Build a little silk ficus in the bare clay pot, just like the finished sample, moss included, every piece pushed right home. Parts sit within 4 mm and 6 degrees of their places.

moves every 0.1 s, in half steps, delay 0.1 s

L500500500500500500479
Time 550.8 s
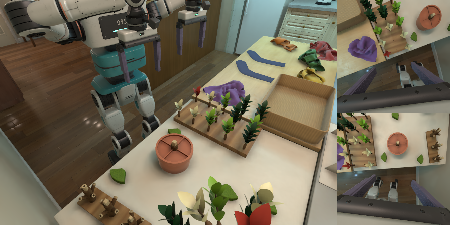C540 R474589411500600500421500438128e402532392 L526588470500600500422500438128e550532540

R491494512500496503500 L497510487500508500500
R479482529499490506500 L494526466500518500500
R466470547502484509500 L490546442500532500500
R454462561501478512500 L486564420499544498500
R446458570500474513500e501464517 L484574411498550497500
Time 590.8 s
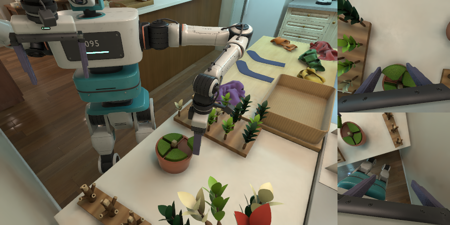C540 R417571375483598507412488455128e355513370 L525643372501600499482499402091e567561432

L470510521501458502500e501504494
L479506512501472502500e500502497
L488504507501486502500e502500496
L494502502501494502500e499498498
hold
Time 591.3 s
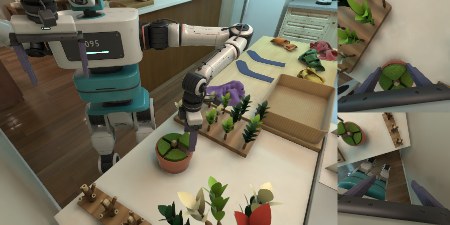C540 R417571375483598507412488455128e355514370 L519645376500600500510500401091e567561431

hold
hold
L499508498499500498500
L499518498
L499522498
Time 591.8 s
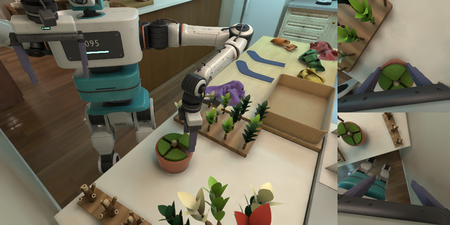C540 R417571375483598507412488455128e355514370 L518647375500600500511500401091e567562430

L500520500
L500518500
L500514500
L500510500
L500508500
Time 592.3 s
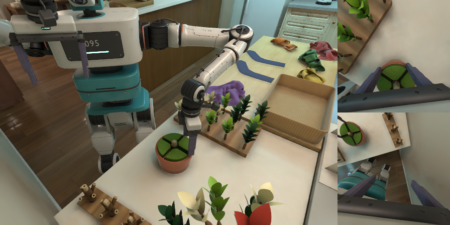C540 R417571375483598507412488455128e355514370 L518652375500600500511500401091e567562429

L500506500
hold
hold
L500502500500500500510
L500502500500500500507
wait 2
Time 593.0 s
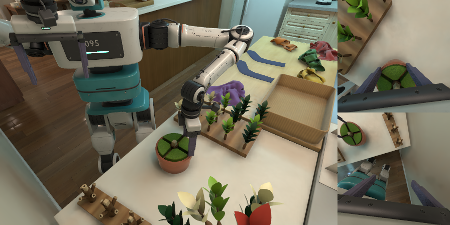C540 R417571375483598507412488455128e355514370 L518652375500600500511500401098e567563428

hold
hold
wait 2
L502490499
L500478497
L499460488499502498500
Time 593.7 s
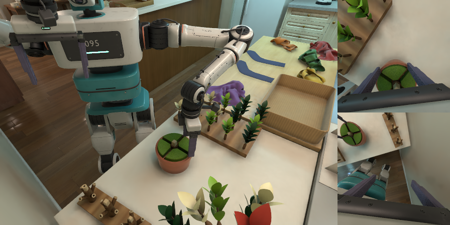C540 R417571375483598507412488455128e355514370 L519651375500600500511500401098e567562429

L496450475499506498500
L485466435500514497500e484484437
L473490400502522496460e470484389
L456502388503524498460e453488374
L441504394502522499460e445496383
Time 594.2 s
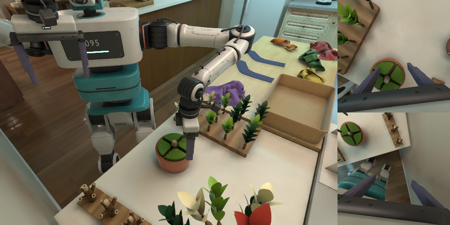C540 R417571375483598507412488455128e355514370 L514643359502600500498500400098e561559409

L428502401500522497500e435500391
L419500406499522498460e426498398
L411502415500520500470e423500411
Re500502500 L404500422498520501500e416504418
L396498431498522501500e412506429
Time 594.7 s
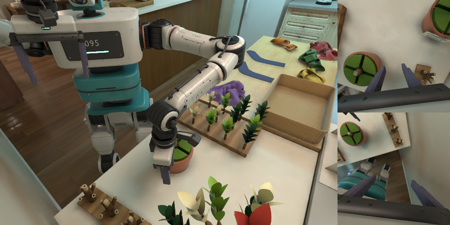C540 R417571375483598507412488455128e355513369 L493644334504600502479503402058e539559382

L392498440498522501500e409510439
L387496449497522502500e404506445
L385498460497522502500e407510456
L395498470498520504500e416508467
L411500480498518504500
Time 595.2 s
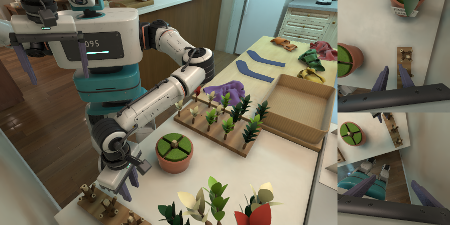C540 R417571375483598507412488455128e355514370 L462643320502600501459502409036e513561368

L433502486497514502500
L453504491497508502500
L471504495497506502500
L482502496
hold
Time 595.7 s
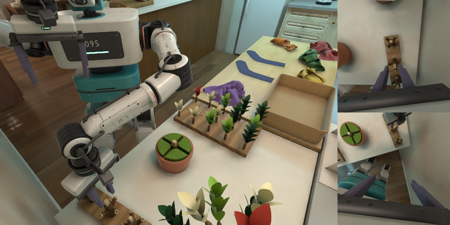C540 R417571375483598507412488455128e355514370 L448643317500600500450500414036e504563365

hold
hold
L500512500
L500526503503500500500
L500534503
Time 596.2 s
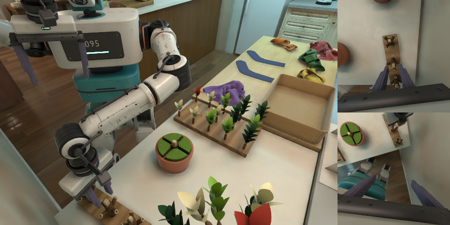C540 R417571375483598507412488455128e355514370 L447645317500600499450500414036e503565365

L500534500
L500528500
L500522500
L500514500
L500508500
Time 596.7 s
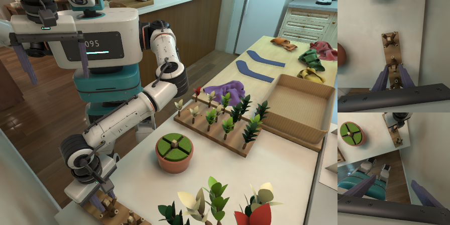C540 R417571375483598507412488455128e355514370 L447653317500600501450501414036e502569366

hold
hold
L500500500500500500464
hold
hold
hold
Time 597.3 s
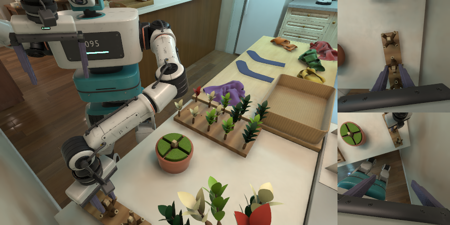C540 R417571375483598507412488455128e355514370 L447653317500600500450500414024e502569366

hold
hold
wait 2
L500476500e506478501
L506450505
L533434530502504499500
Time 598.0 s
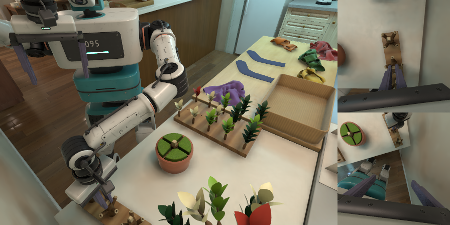C540 R417571375483598507412488455128e355514370 L447650317500600500450500414012e503565366

L561432556503506500500
L579436573504506502500
L587446582506508501500
L588454586504508499500e601466555
L588458586504506499500
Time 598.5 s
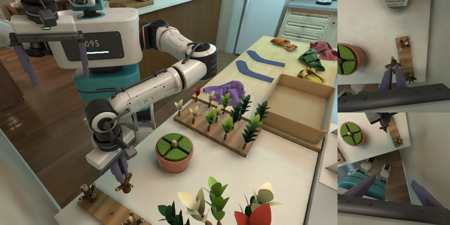C540 R417571375483598507412488455128e354514370 L466634334499600501444501417012e531555376

L589460588504506499500
L588462591503506500500
L587466592502506499500
L584472592502506499500
L577482582500506497500e561496597
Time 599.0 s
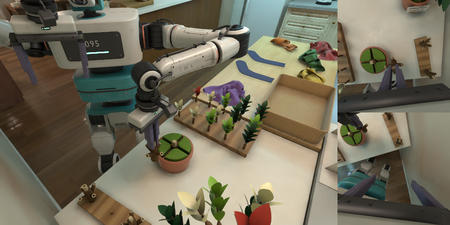C540 R417571375483598507412488455128e354514370 L490623358499600501440501420012e555552400

L564494569499504498500
L546502553500502500500
L530506535
L518506519502502499500
L510506510
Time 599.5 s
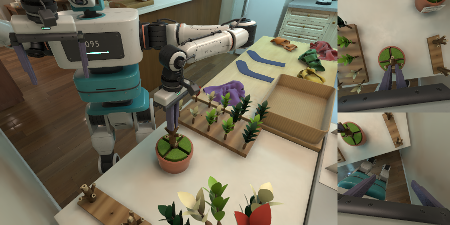C540 R417571375483598507412488455128e354514370 L503623373500600500438500422012e564554418

hold
hold
hold
hold
L500502500
L498506501
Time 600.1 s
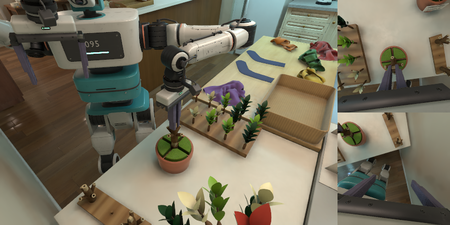C540 R417571375483598507412488455128e355514370 L504623374500600500437500422012e564554418

L498508501
L500510500
L500510500
L500512500
L500512500
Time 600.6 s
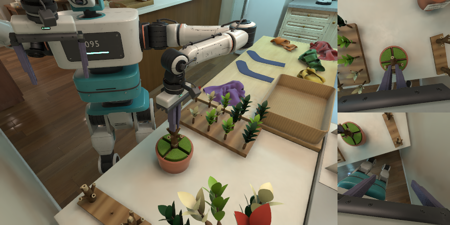C540 R417571375483598507412488455128e355514370 L504626374500600500437500422012e564555418

L500510500
L500510500
L500510500
L500510500
L500512500
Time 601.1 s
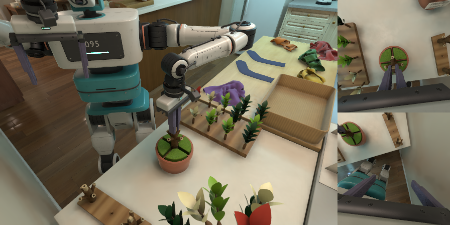C540 R417571375483598507412488455128e355514370 L504629374500600500437500422012e564556418

L500510500
L500506500
hold
hold
L500500500
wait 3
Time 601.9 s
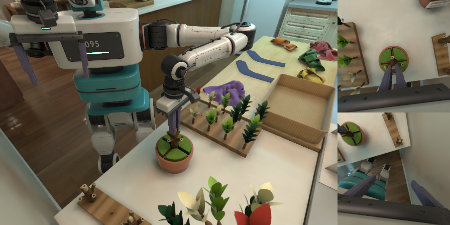C540 R417571375483598507412488455128e355514370 L503630374500600500437500422012e564557418

hold
hold
L500500500500498500515
hold
hold
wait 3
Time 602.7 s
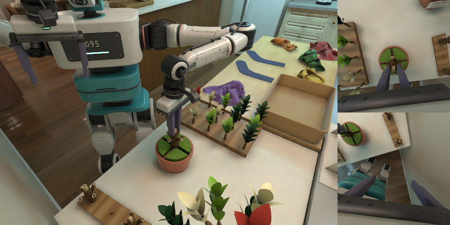C540 R417571375483598507412488455128e355514370 L503630374500600500438500422027e564557418

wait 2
L500476500
L498454494
L485452464503500500500
L469464428506498501500
L456494405506496501500
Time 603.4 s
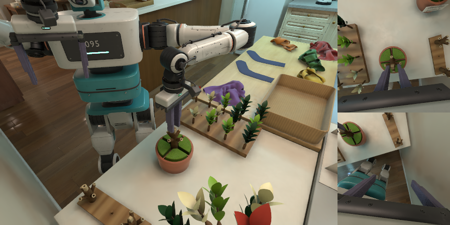C540 R418571376483598507412488455128e355514370 L501621368500600501438501421027e560553410

L451522394503496500506e439492398
L449536392502496499500
L448540391500494500500
L446544392498494501500
L446546392496494501500
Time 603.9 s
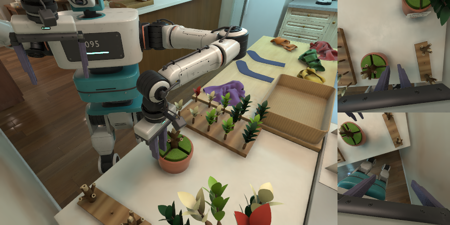C540 R417571375483598507412488455128e355514370 L488628340500600506442505419032e541554384

L446548395494494499500e413522434
L447546397494494499500
L452542406494492499500
L460538422494494499500
L469528441492496499500
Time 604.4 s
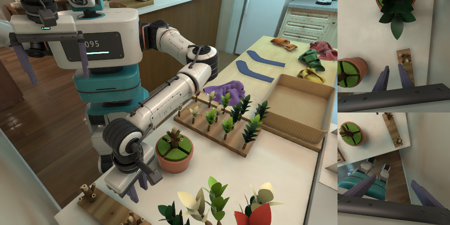C540 R417571375483598507412488455128e355514370 L473640313500600504447504415033e516562369

L478520456
L488512471494498499500
L493508485
L497504492
hold
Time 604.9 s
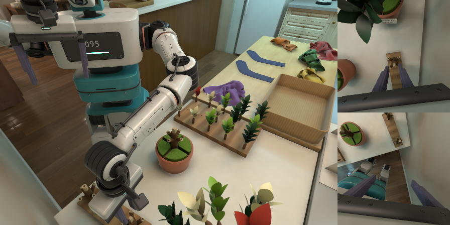C540 R417571375483598507412488455128e355514370 L469644305500600501449501414033e509565367

hold
hold
L502512499500498500500
L502524499498498501500
L500532500
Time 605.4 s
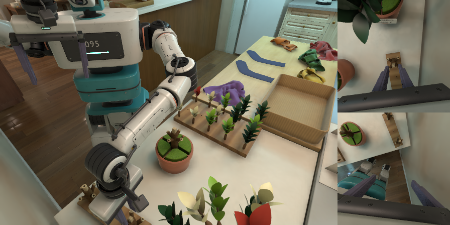C540 R417571375483598507412488455128e355514370 L469646304500600500450500414033e509566367

L503532500
L500528500500498500500
L500520500
L500514500
L500510500
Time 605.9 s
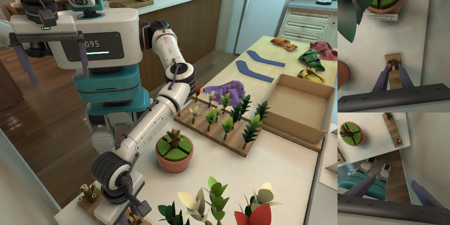C540 R417571375483598507412488455128e355514370 L469653304500600500451500413033e508570367

Le496494498
hold
hold
L500500500500500500467
hold
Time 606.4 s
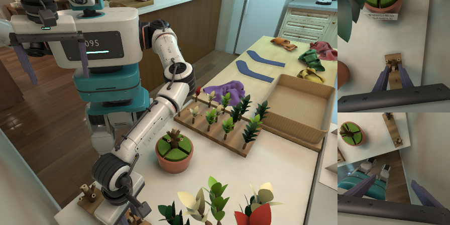C540 R417571375483598507412488455128e355514370 L469654304500600500450500413033e508569367

hold
hold
hold
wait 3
L500480500
L504458505500502500500
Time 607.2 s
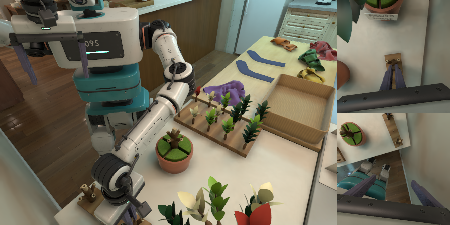C540 R417571375483598507412488455128e355514370 L469653304500600500450500413009e508568367

L515432526503504500500
L529416551504504499500
L540416571504506499500
L544422582506506501500e585450540
L546428588506506501500e585454550
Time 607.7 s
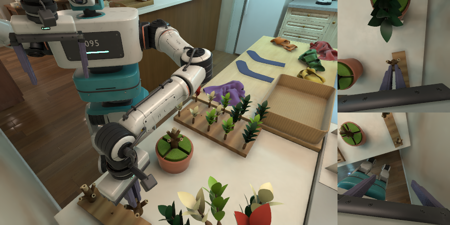C540 R417571375483598507412488455128e354514370 L476634316500600501447501415009e527556373

L546432591506506501500e577460554
L547434593503506500500
L548436594503506500500
L548438594504506499500
L548440594503506498500
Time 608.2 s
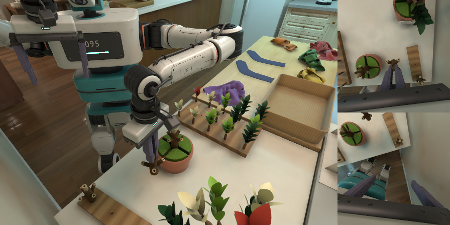C540 R417571375483598507412488455128e354514370 L488615341500600502442501418009e547548391

L546444598502506499500
L546452598500504500500
L543468591500504500500
L536484579500504500500e537504573
L525498559500504500500
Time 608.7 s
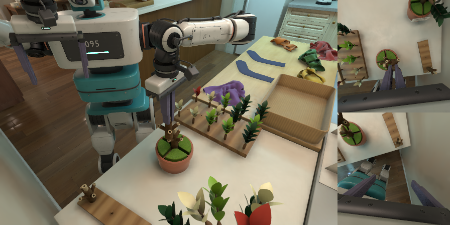C540 R417571375483598507412488455128e354514370 L500603366500600500438500421009e561547412

L516504541
L510506523
L506504511
hold
hold
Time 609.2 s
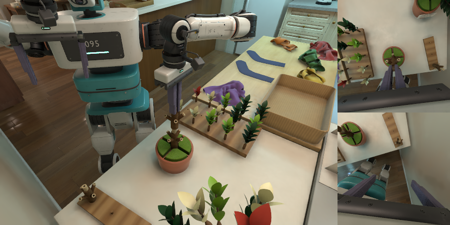C540 R417571375483598507412488455128e355514370 L504604374500600500437500422009e563549418

hold
L498502501
L497504500499498498500
L497506500
L497510500499500498500
L498512501
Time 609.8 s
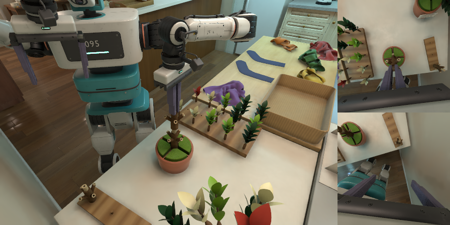C540 R417571375483598507412488455128e355514370 L503606374501600500438500422009e563549417

L500510500
L500510500
L500512500
L500512500
L500510500
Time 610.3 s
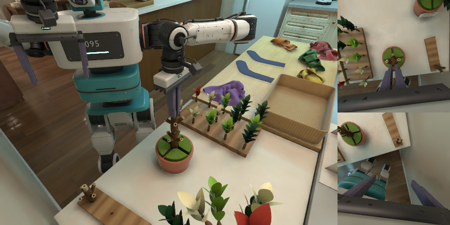C540 R417571375483598507412488455128e355514370 L503609374501600499438500422009e563550417

L500510500
L500512500
L500512500
L500510500
hold
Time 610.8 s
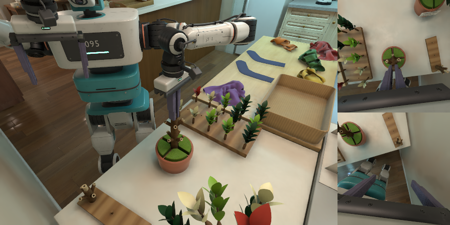C540 R417571375483598507412488455128e355514370 L503611374501600499438500422009e563551418

hold
hold
L500500500
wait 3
L500500500500500500515
hold
hold
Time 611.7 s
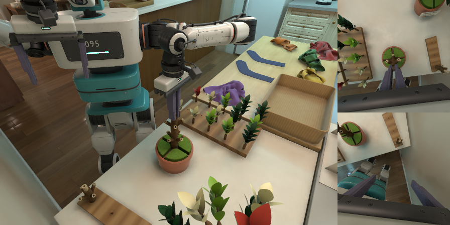C540 R417571375483598507412488455128e355514370 L503611374501600499438500422010e563551418

hold
hold
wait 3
L500478500
L495456496500502500500
L472454474503510500500
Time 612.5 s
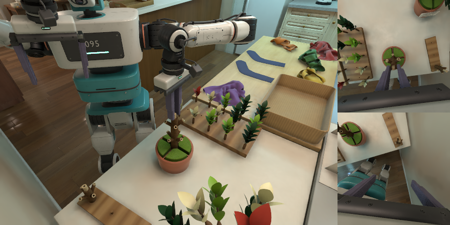C540 R417571375483598507412488455128e355514370 L503607374501600499437500422024e563550417

L445468449507520499500
L425498437509528498500
L415526437506532501514
L413544444503532500500e434498412
L413552446501530502500
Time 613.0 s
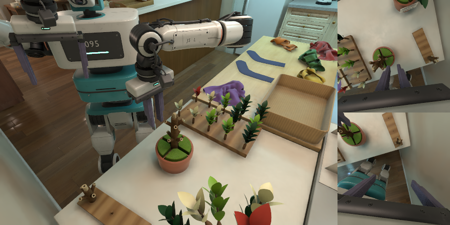C540 R417571375482598507412488455128e355514370 L483608358502600505420505440024e547545391

L411554448500530503500
L411558448498530504500
L411560450497530502500
L412560452497530502500
L410558453497530502500e416528454
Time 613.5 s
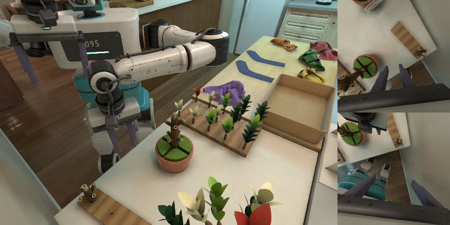C540 R417571375483598507412488455128e355514370 L459623345503600505406504465038e525552373

L409558454495528504500e414528461
L409560454495528504500e415532470
L413560456495528504500e412536475
L422554462495526504500e421532483
L433544469494522502500
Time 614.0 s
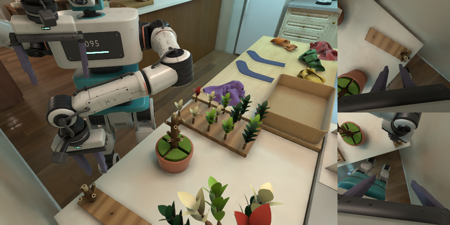C540 R417571375483598507412488455128e355514370 L435638334501600503400502490038e501560365

L450534475494516502500
L465526481495510504500
L480516488497506502500
L488510494498504501500
hold
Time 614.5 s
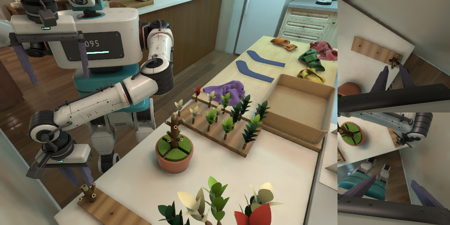C540 R417571375483598507412488455128e355514370 L426644330500600501400500500038e491565364

L499502498
hold
hold
L500510500497500500500
L500522500
L500528500
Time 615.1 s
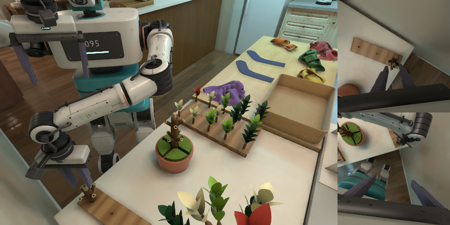C540 R417571375483598507412488455128e355514370 L426646330500600500400500500038e491566364

L498530501
L498526501
L500520500
L500514500
L500508500
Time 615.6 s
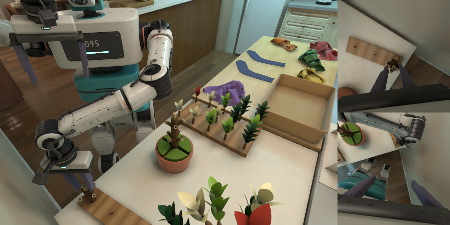C540 R417571375483598507412488455128e355514370 L426653330500600500400500500038e490570365

hold
hold
L502500499500500500462
hold
L500500500
hold
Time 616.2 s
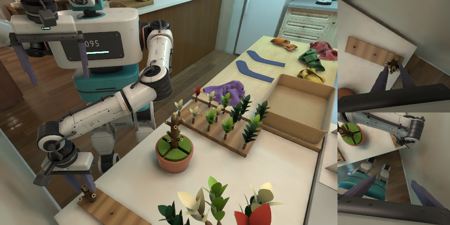C540 R417571375483598507412488455128e355514370 L426653330500600500400500500038e490570365

hold
hold
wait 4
L500490500
L500482500
L500476500
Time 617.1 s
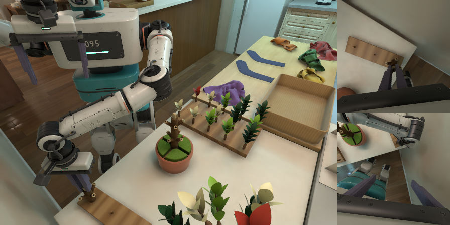C540 R417571375483598507412488455128e355514370 L426652330500600499400500500014e490569365

L501476502
L500480500
L500486500
L500492500e503488500
L500496500
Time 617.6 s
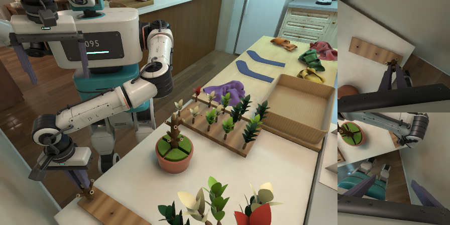C540 R417571375483598507412488455128e355514370 L426647330500600500400500500014e491566364

hold
hold
hold
B496500500
B486500500
B472500500
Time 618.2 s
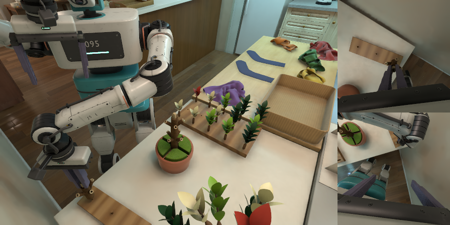C540 R417571376483598507412488455128e354514372 L426647331500600500400500500014e491566367

B459500500
B449500500
B443500500
B441500499
B444500499
